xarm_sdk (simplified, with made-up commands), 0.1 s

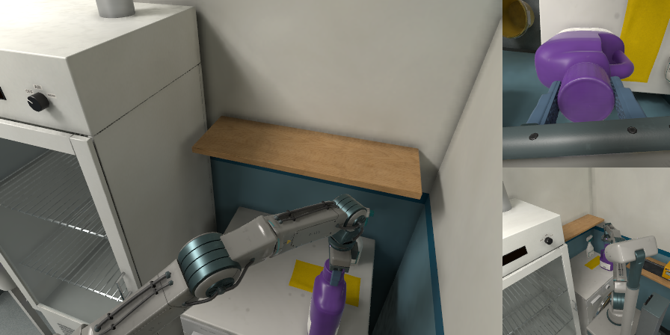R 526 -467 1115, 1 0 -100, 98 19 1, 57. Camera -84 -452 1885, 76 28 -59, 34 -94 -1
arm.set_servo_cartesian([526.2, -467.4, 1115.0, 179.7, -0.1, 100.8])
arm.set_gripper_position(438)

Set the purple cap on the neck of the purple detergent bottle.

arm.set_servo_cartesian([526.4, -467.5, 1111.9, 180.3, -0.5, 95.3])
arm.set_gripper_position(360)
